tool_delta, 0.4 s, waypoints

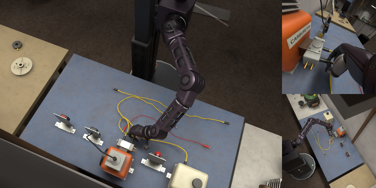R -18 1145 272, -19 95 -23, -81 -2 59, 0, tips 11 31 90, 16 45 92, 6 38 53, -8 36 47, -19 35 43. Base. Camera 1197, 2 91 42, 100 -2 0

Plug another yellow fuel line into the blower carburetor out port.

R508495503501501500500t505513492i503486491m500500500r500499500l500500500
